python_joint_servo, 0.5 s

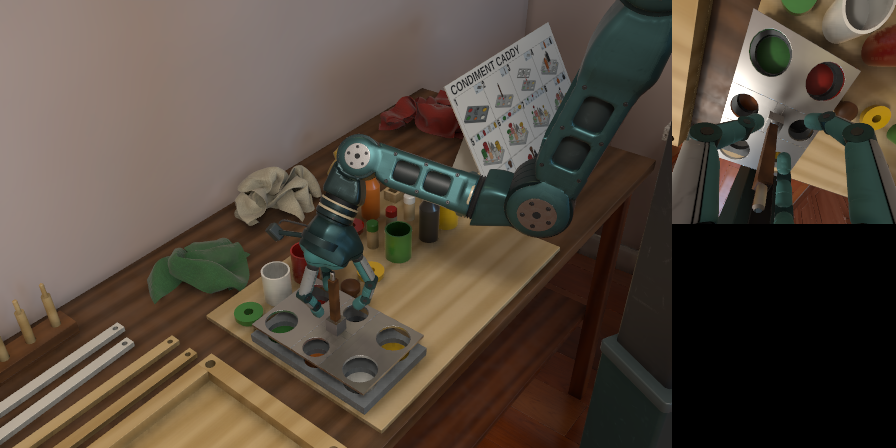R joints -47 9 92 36 -84 116, 295 325 107, 1 0 -100, 39 -92 0, 56, tips 0 -35 152, 31 18 153, -33 19 152. Torso joints 815. Base. Camera -532 614 887, 76 -28 -59, -37 -93 -5
arm.servo_j([-0.821, 0.165, 1.611, 0.629, -1.464, 2.024])
arm.gripper.move(0.056)
arm.move_thumb(0.000, -0.035, 0.152)
arm.move_index(0.031, 0.018, 0.153)
arm.move_middle(-0.033, 0.019, 0.152)
torso.move(0.815)
base.move(0.000, 0.000, 0.000)

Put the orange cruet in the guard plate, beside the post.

arm.servo_j([-0.538, 0.217, 1.609, 0.599, -1.462, 2.115])
arm.gripper.move(0.062)
arm.move_thumb(0.000, -0.039, 0.152)
arm.move_index(0.034, 0.020, 0.153)
arm.move_middle(-0.034, 0.020, 0.153)
